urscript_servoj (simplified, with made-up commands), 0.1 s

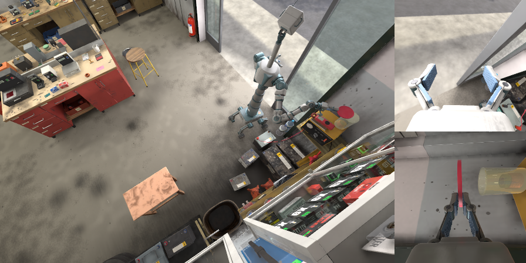R joints -48 46 86 131 32 -51 -51, 268 -696 1336, 74 -67 3, 2 -2 -100, 9. L joints 4 -11 33 114 38 -77 135, 492 288 920, 80 -33 -50, -29 -94 17, 96. Torso joints 453. Base. Camera -1107 -1029 2791, 7 41 -91, 93 -37 -9
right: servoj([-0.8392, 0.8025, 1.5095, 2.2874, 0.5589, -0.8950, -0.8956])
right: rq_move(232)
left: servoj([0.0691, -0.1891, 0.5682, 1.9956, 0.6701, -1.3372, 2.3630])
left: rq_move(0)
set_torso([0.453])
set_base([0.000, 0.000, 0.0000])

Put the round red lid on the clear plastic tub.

right: servoj([-0.8056, 0.8478, 1.4207, 2.2364, 0.4827, -0.8757, -0.8604])
right: rq_move(239)
left: servoj([0.0698, -0.1893, 0.5676, 1.9949, 0.6690, -1.3369, 2.3631])
